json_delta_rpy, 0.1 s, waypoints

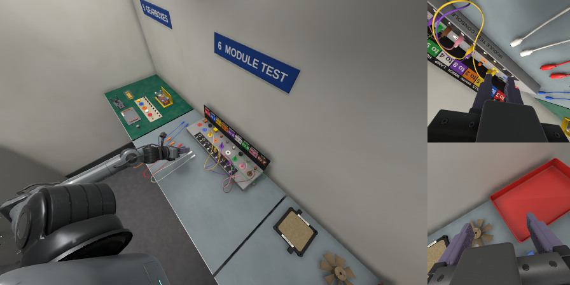R 453 -430 224, 68 -30 -67, -41 -91 0, 94. L 359 496 114, 81 0 -59, -31 85 -42, 25. Base. Head 50 55. Camera 206 56 800, 37 45 -82, 77 -64 0

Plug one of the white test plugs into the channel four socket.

{"right": {"position": {"x": 0.1, "y": -0.4, "z": -0.2}, "rotation": {"roll": 0.2, "pitch": 0.6, "yaw": 0.6}}, "left": {"position": {"x": -13.7, "y": -5.0, "z": -10.2}, "rotation": {"roll": 9.5, "pitch": -1.9, "yaw": -6.2}}, "base": {"forward": -0.2, "left": -0.4, "turn_left": 0.0}, "head": {"pan": -0.6, "tilt": 0.1}}
